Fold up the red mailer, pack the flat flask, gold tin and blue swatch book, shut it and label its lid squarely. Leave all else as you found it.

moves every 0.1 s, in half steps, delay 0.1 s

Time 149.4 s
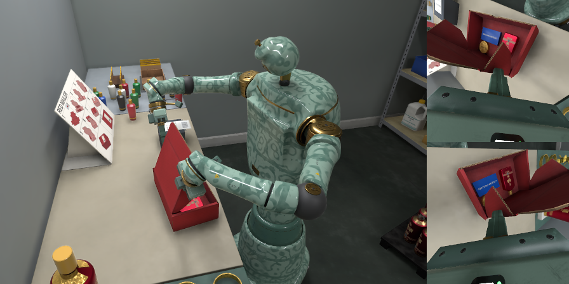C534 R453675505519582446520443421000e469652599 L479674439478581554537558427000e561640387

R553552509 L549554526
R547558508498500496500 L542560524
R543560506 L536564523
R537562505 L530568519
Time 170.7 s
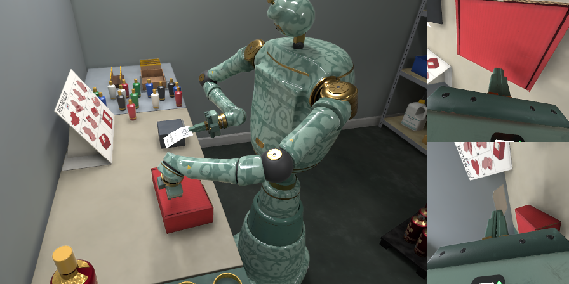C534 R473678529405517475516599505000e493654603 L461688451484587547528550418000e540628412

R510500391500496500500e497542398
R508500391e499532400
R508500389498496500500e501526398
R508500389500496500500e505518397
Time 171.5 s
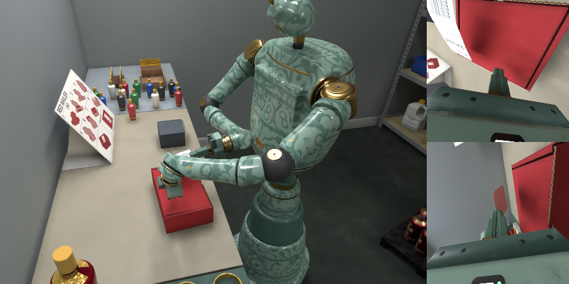C534 R476678484406517471516599506000e496664562 L461688451484587547528550418000e540628412

R503500484
hold
R500498500500498500500
hold
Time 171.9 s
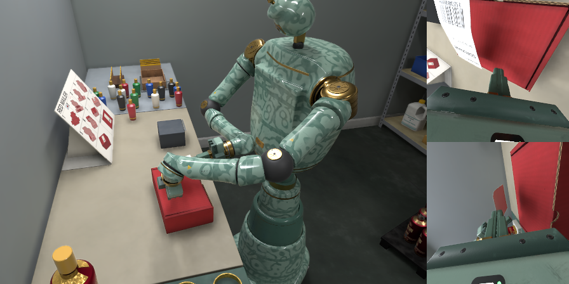C534 R477679481406517471516599506000e496663560 L461688451484587547528550418000e540628412

hold
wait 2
R500500502
hold
hold
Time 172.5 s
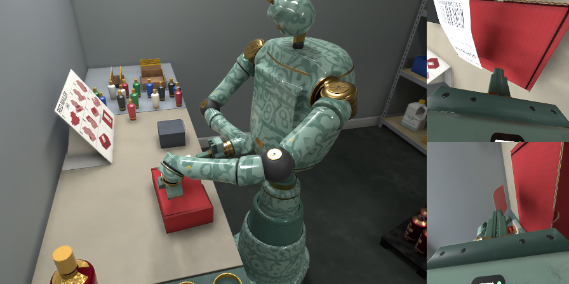C534 R476679481406517470516599506000e496663561 L461688451484587547528550418000e540628412

hold
R502522502 L493504531496500498500
R502546504 L486508562492500497500
R503558506 L481510580492500497500
R503558506 L481510580492500497500
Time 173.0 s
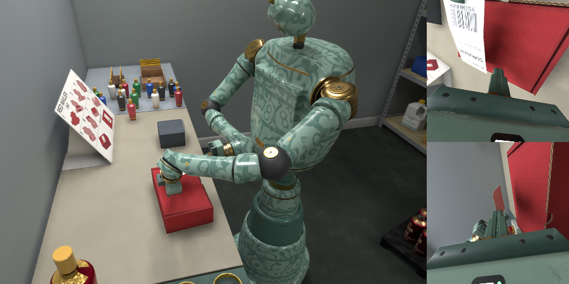C534 R477685481406517471516599506000e498665561 L459689459485588544528547416000e535628418

R504550504e506506497 L485516574492500499500
R504542502 L488520565492500499500
R500532500 L494530543494500499500
R500528500 L498538518
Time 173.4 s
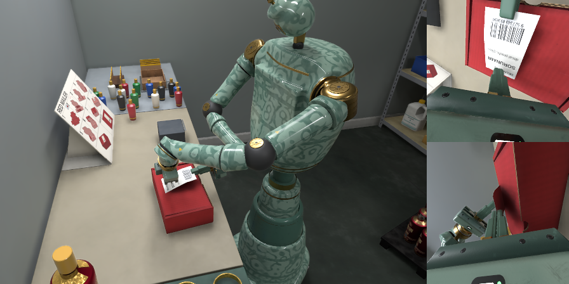C534 R477695482406517470516599506000e499666560 L456693473487591539529541414000e529629428

R502516500 L500534504
L502524498
R502500500 L502512500
hold
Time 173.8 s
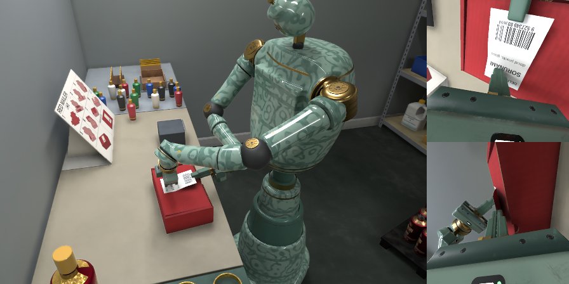C534 R477698482406517471516599506000e500666560 L456699474487591539529541414000e529632429

hold
hold
R500496500500498500512
R500494500 L502508500
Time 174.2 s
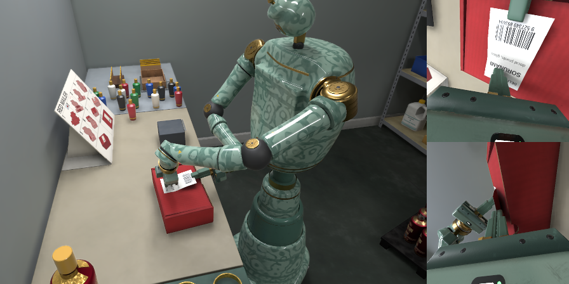C534 R477698482406517470516599506000e500666560 L456699474487591539529541414000e529632429

hold
hold
hold
hold
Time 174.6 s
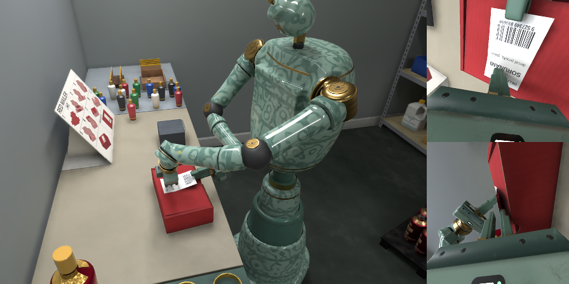C534 R477697482406517470516599506012e499666560 L456699474487591539529541414000e529632429

hold
hold
hold
R519498506
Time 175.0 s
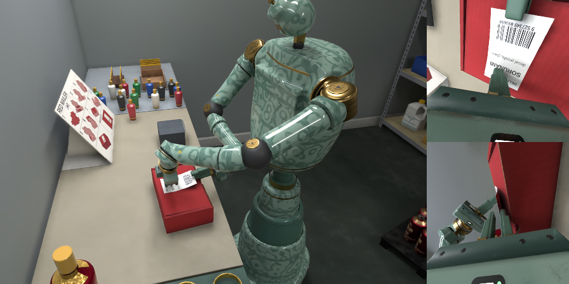C534 R477697482406517470516599506012e499666560 L456699474487591539529541414000e529632429

R533498515 L502506500
R526496538 L504494502
R503492558498502500500e491500551 L514484505
R487488574 L541484514e516482458
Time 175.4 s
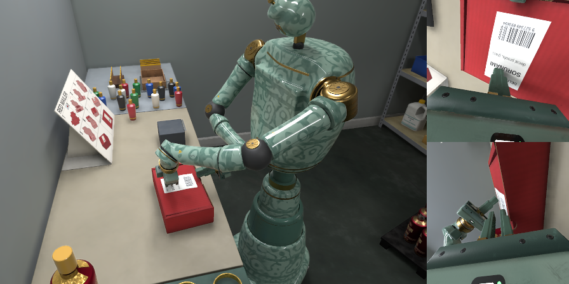C534 R481696489406517470516599506012e500668567 L457697475487591539529541413000e530631428

R481486578 L566494520
R477486582 L554512515
R475486583 L523522506
R474488585e479466576 L504520502
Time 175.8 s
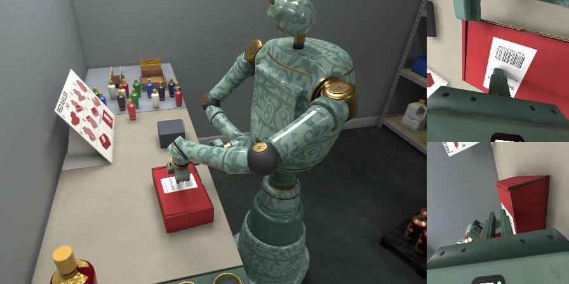C534 R477693506406517470516599505012e496664583 L466699477487591538529541413000e533631421

R473488583 L500506502
R475488581 L504494502
R477488576502500500500 L512482505
R486492549 L541482514
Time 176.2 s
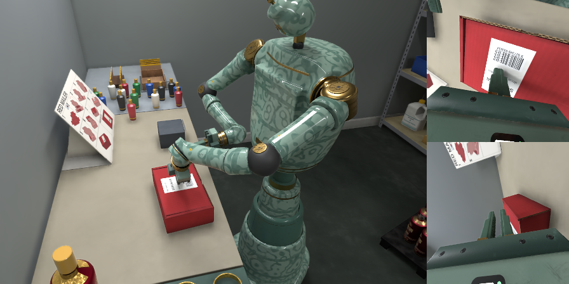C534 R472691522406517470516599506012e492656599 L467698478487591539529541413000e534630420

R496496518 L566494520
L554512515
L522524504
L502520502
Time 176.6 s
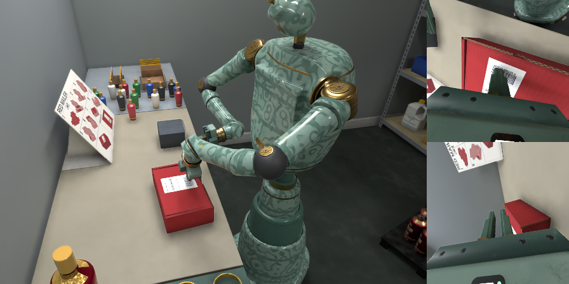C534 R471690525406517470516599506012e492655601 L476699481487591538529541413000e537630416

hold
hold
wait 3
R498500500
R498500498
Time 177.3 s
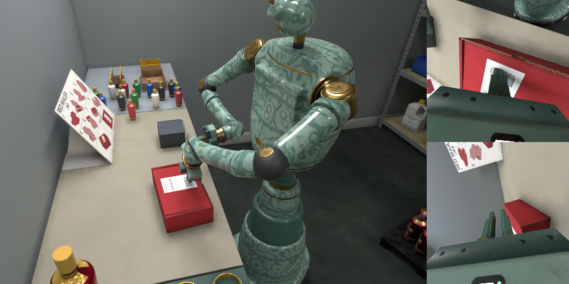C534 R471690525406517470516599506012e492655601 L476700481487591539529541414000e537630416

hold
hold
hold
R500500500500500500538 L503472492
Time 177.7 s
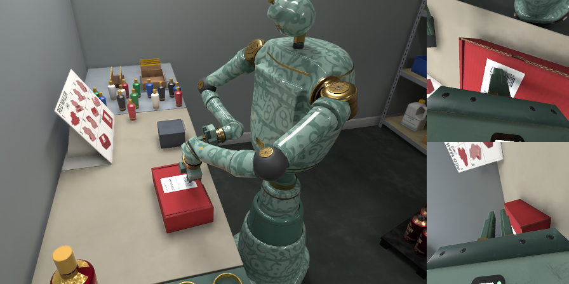C534 R471690524406517470516599506012e492655600 L476700481487591539529541414000e537630416

L506440479
L510428455
L517446440
L512470455
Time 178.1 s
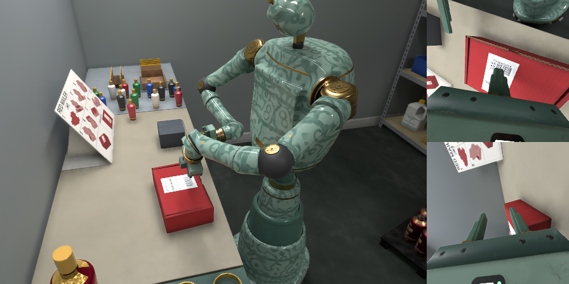C534 R471690524406517470516599506050e492655600 L478688473487591538529541413000e541623409

hold
R500500502
hold
hold
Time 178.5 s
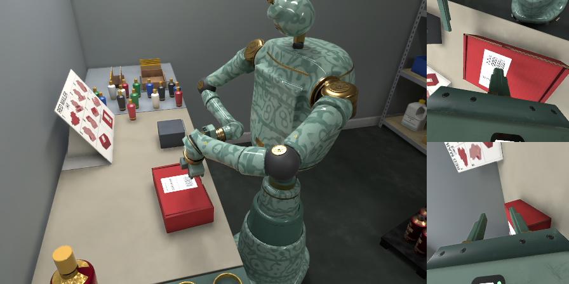C534 R471690525406517470516599506050e492655601 L478687471487591539529541413000e542623407

hold
hold
R502498500
hold
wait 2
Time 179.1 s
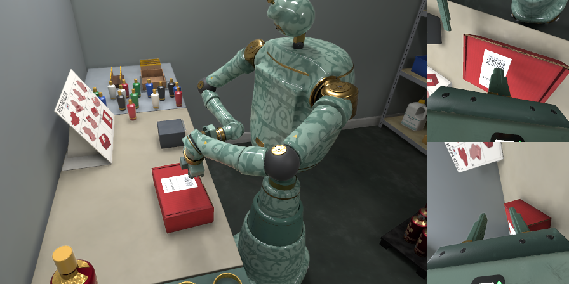C534 R471690524406517470516599506050e492655600 L478687471487591539529541413000e542623407

L509492465500500500540
L518484430500500500540
L522480412500500500537
L524482411
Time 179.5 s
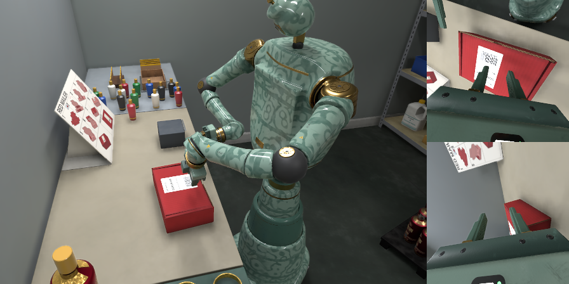C534 R471690524406517470516599506050e492655600 L481684459487591539529541413050e549621401

L522482414
R500500502 L520482414
L519482418
L518484428
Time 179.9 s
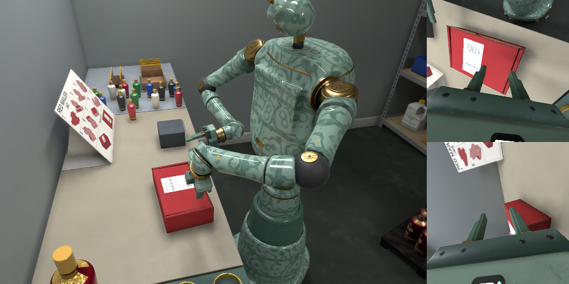C534 R471690524406517470516599506050e492655600 L486681442487591539529541413050e560619394

L512488451
L506496477
L501500494
hold
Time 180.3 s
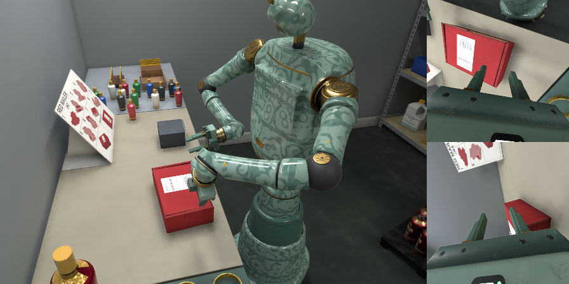C534 R471690524406517470516599506050e492655600 L488679435487591539529541414050e563618393

hold
hold
hold
hold
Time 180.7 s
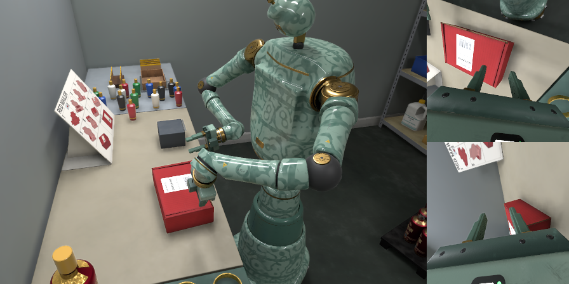C534 R471690524406517470516599506050e492655600 L488679435487591539529541413050e563618393

hold
L502498500
hold
hold
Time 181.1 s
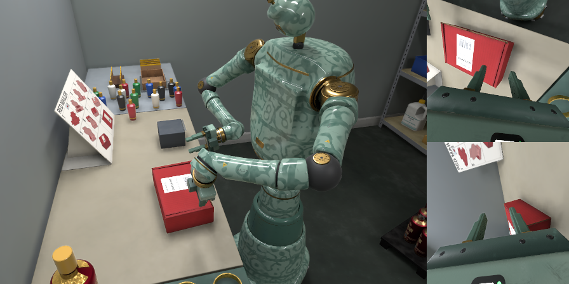C534 R471690524406517470516599506050e492655600 L488679435487591539529541413050e563618393

done
